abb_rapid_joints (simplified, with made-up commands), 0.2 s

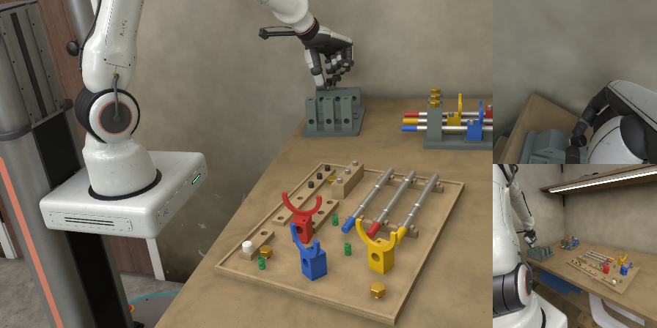R joints -51 17 106 9 22 -43, 444 513 67, 19 -7 -98, 28 96 -1, 5, tips 25 47 154, 25 84 157, 9 63 90, -14 59 81, -31 59 73. Torso joints 429. Base. Camera 766 -903 541, -36 83 -42, 93 34 -13
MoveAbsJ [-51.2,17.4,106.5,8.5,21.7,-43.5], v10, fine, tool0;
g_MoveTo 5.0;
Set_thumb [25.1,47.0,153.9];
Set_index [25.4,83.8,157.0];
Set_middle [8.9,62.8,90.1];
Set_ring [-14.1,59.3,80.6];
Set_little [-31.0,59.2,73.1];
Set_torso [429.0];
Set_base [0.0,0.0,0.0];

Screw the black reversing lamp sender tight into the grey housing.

MoveAbsJ [-53.4,17.1,106.9,-11.1,20.9,-17.3], v400, fine, tool0;
g_MoveTo 0.0;
Set_thumb [27.4,69.0,142.8];
Set_index [30.6,59.9,142.2];
Set_middle [8.9,63.6,89.9];
Set_ring [-14.5,60.8,79.9];
Set_little [-30.5,59.1,73.0];
